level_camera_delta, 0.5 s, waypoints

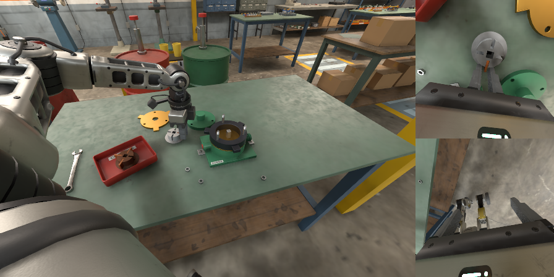R 347 204 46, 0 100 0, 83 0 -56, 110. L -86 401 454, 0 100 1, 14 -1 99, 15. Base. Head 34 43. Camera 1271, 0 68 73, 100 0 0

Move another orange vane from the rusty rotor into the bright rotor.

L480468483500521500510 B500500500
